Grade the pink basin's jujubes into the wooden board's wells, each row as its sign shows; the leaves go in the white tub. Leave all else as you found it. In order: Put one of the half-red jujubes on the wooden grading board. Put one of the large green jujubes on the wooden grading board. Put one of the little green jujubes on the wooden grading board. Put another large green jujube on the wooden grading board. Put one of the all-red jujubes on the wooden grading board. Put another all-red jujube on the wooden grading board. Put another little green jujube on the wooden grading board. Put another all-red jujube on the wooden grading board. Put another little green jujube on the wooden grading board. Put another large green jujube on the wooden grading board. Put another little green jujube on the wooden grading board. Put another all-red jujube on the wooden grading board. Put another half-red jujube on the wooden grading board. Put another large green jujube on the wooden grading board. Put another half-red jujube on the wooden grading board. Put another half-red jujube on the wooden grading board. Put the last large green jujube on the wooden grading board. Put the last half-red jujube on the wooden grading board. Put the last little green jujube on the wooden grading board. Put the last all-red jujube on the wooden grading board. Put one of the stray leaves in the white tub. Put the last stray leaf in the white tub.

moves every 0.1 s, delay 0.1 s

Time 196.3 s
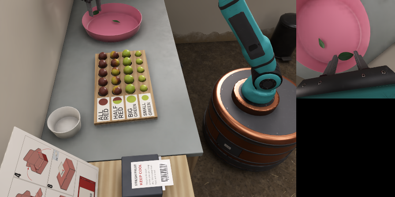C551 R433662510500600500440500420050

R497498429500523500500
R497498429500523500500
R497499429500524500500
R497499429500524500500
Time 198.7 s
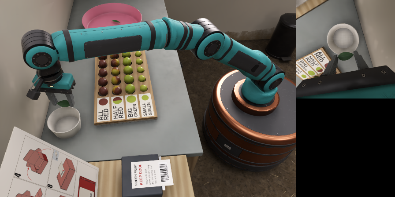C551 R425667367500600501401500510050

R501542489
R502534498
R501523501
R501512501
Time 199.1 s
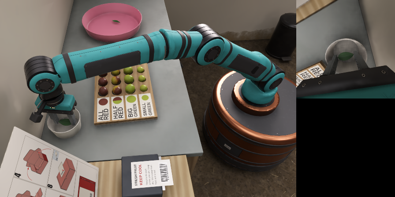C551 R425681362500600500401500510050

hold
hold
hold
hold
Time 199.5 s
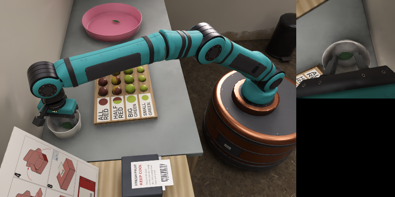C551 R425683362500600500401500510050

hold
R501498502
hold
R501498503
R501498502
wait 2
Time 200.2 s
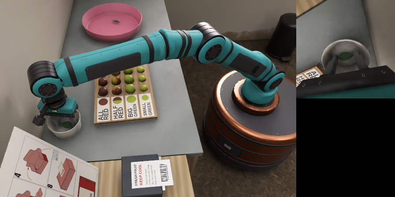C551 R425683363500600500401500510050

R501497501500500499505
R501495501
R501486501
R501474502
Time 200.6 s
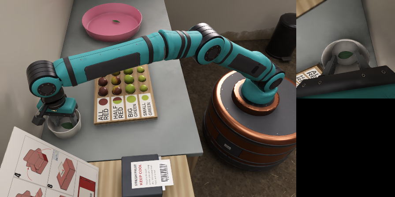C551 R425682363501600500401501510055

R502457506
R504447513
R507452531500501501500
R511465550
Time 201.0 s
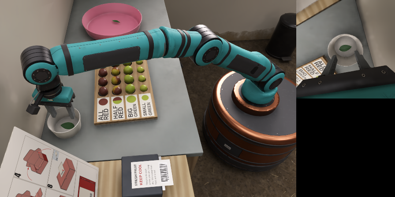C551 R426667367501600500401501510055

R513480565500502500500
R514490570500503500500
R514497571500503500500
R514498571500504500500
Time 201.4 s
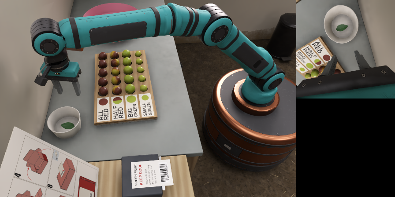C551 R430663389501600500401501513055

R515497572500504500500
R515498571500505500500
R514498571500505500500
R514498571501506500500
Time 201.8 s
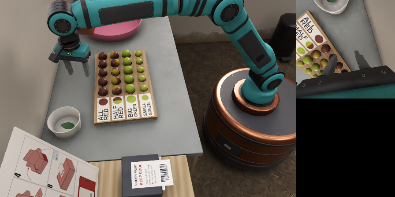C551 R434663413501600499402501519055

R514498571501506500500
R515498571501506500500
R514498571500506500500
R514498571500506500500
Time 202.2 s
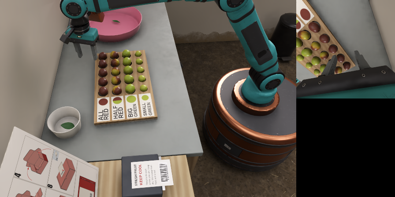C551 R438662437501600500403501526055

R514498571500507500500
R514498571501507500500
R514498571501507500500
R514499571501506500500
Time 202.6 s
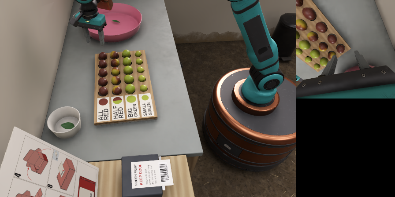C551 R442662462501600500406501533055

R514499571500506500500
R514499570500506500500
R514499570501506500500
R514498570501505500500
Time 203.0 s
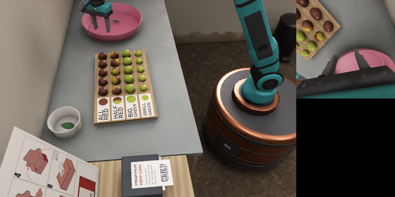C551 R447663486501600499408501540055

R515498570501505500500
R514499570500504500500
R514500570501504500500
R514502569501503500500
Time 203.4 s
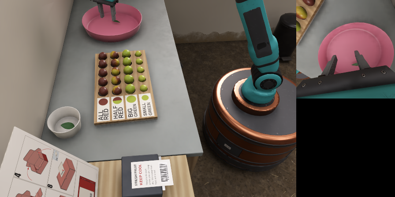C551 R451663510501600499410501545055

R513508565501503500500
R512515557
R509520540
R506519522
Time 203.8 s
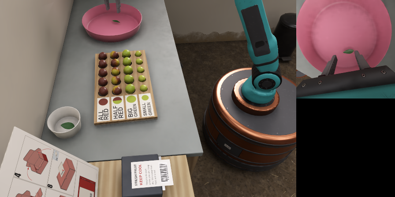C551 R455667531501600499412501547055

R503512508
hold
hold
hold
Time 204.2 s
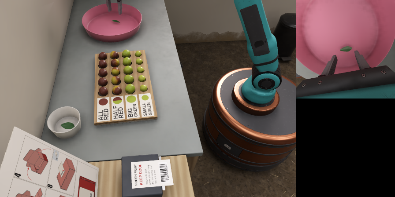C551 R455671533501600500412501547055

R501499499
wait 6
R501498498
hold
hold
R501499498
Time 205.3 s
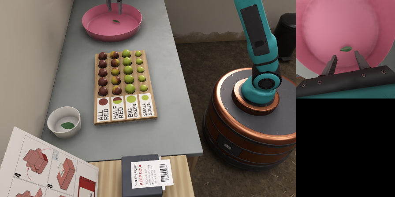C551 R455671533501600500412501547055

hold
hold
R501508500500500500503
R501519500500500501500
R501529500
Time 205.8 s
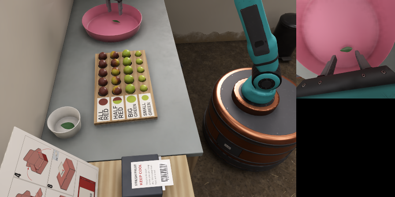C551 R455673533501600500412501547058

R501532499
R501526499
R501519499
R501509499
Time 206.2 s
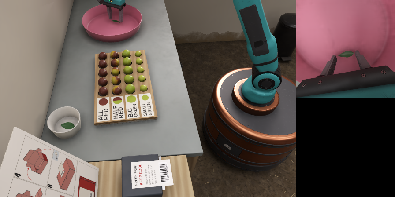C551 R455683533500600500412500547058

hold
hold
hold
R501499500500500500497
R501499500500500500496
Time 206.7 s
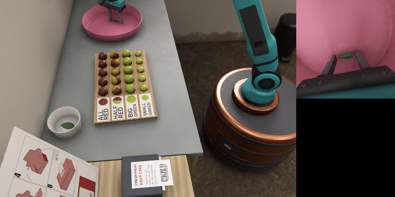C551 R455685533500600500412500547058

hold
R500498499500500501497
hold
R501498499500500500497
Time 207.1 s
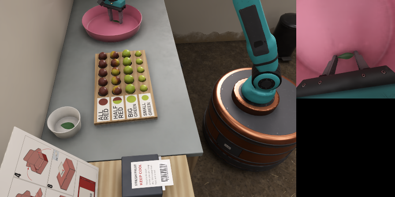C551 R455685533500600500412500547051

hold
hold
hold
hold
R501487499
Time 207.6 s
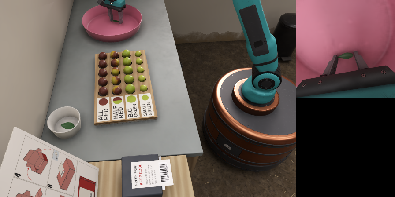C551 R455685533500600500412500547050

R500474498
R499455492
R498445483
R495448465501499501500
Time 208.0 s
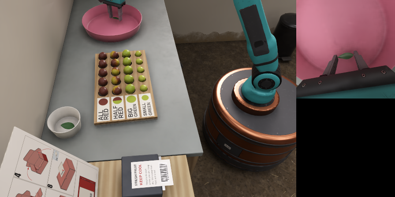C551 R455675532500600500412500547050

R492459449500498501500
R489476436500498500500
R488489431500497500500
R487496429500496500500
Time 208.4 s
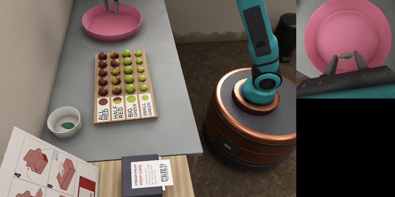C551 R452663515500600500411500545050

R487498428500496500500
R488498428499495500500
R488499428499495500500
R488499428499495500500
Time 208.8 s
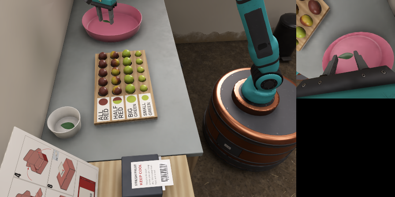C551 R448662490500600500409500541050

R488499428500495500500
R487499428500494500500
R487498428500494500500
R487498429499494500500
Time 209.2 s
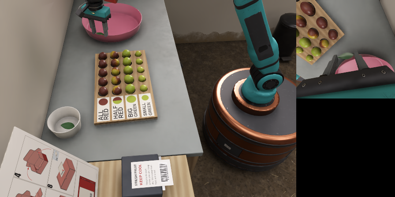C551 R443662466500600501406500535050

R488499429499494500500
R488499429499494501500
R488499428499493501500
R488499429499493500500
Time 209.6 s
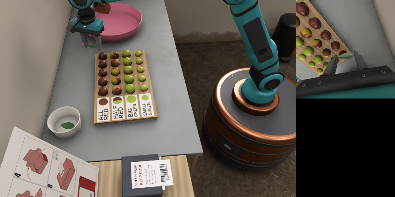C551 R439662441500600500404500528050

R488498429499494500500
R487499430500495500500
R488499429500495500500
R487499429500495500500
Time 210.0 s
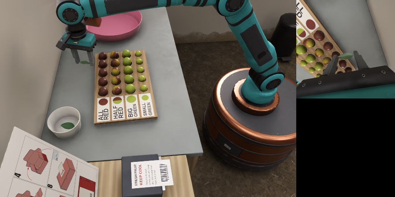C551 R435662416500600501402500521050

R488499429499495500500
R487499430499496501500
R488499430499496501500
R488500430499497500500
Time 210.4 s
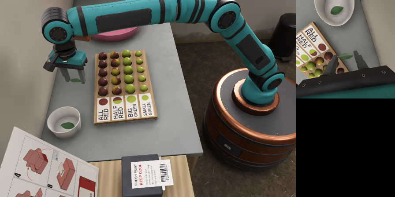C551 R430662392500600501401500516050

R488504431499497500500
R489517438
R491530448
R495540467
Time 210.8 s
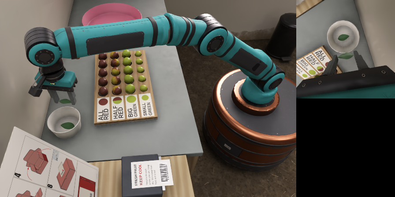C551 R426666369500600500401500513050

R498542485
R501535497
R502525500
R502513501
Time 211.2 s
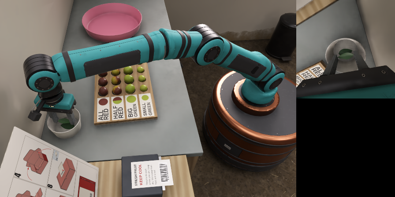C551 R425680363500600500401500512050

hold
hold
hold
hold
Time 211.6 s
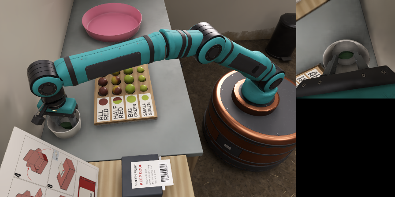C551 R425682363500600500401500512050

hold
hold
hold
R501498502
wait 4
R501498501500500500505
hold
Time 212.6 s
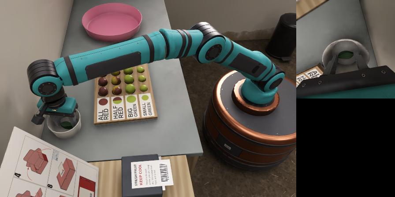C551 R425682363500600500401500512050

hold
hold
R501492501
R501482501
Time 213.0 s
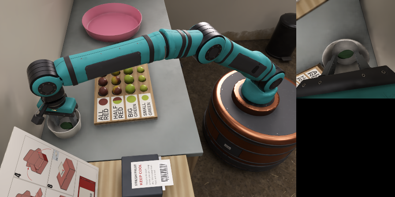C551 R425682363500600500401500512055

R501465501
R501448501
R505438503
R514436506
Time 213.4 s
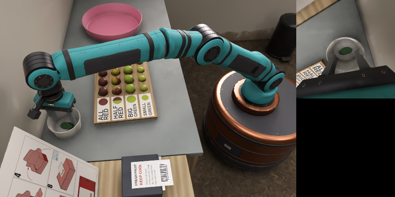C551 R425670363500600500401500512055

R524446511
R532461514
R534478515
R528491513
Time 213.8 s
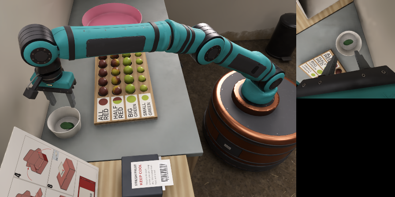C551 R432653366500600500401500512055

R520497509
R511499505
hold
hold
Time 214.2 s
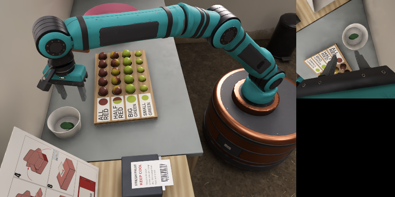C551 R438652369500600500401500512055

hold
hold
hold
hold
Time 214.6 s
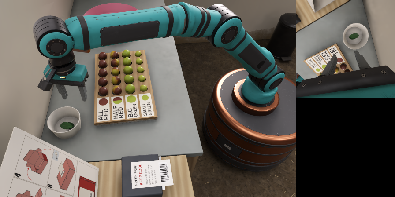C551 R439652369500600500401500512055

hold
hold
hold
hold
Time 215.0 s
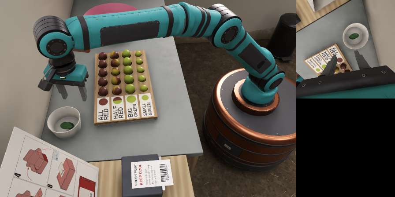C551 R439652369500600500401500512055

done
